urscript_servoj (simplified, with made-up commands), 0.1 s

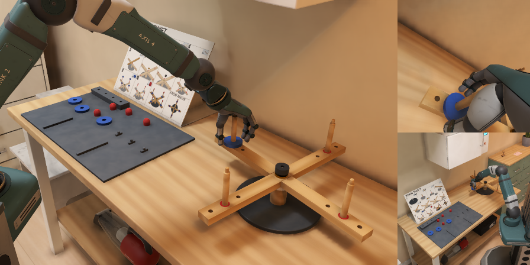R joints 60 32 97 15 1, 385 -535 105, 1 1 -100, 48 -88 0, 59, tips 16 8 124, 24 82 126, 7 83 126. Torso joints 474. Base. Camera -559 -531 655, 87 9 -49, 11 -99 1
servoj([1.0496, 0.5593, 1.6849, 0.2542, 0.0217])
rq_move(98)
set_thumb([0.016, 0.008, 0.124])
set_index([0.024, 0.082, 0.126])
set_middle([0.007, 0.083, 0.126])
set_torso([0.474])
set_base([0.000, 0.000, 0.0000])

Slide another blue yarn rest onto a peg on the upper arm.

rq_move(88)
set_thumb([0.016, 0.007, 0.124])
set_index([0.024, 0.086, 0.126])
set_middle([0.007, 0.086, 0.126])
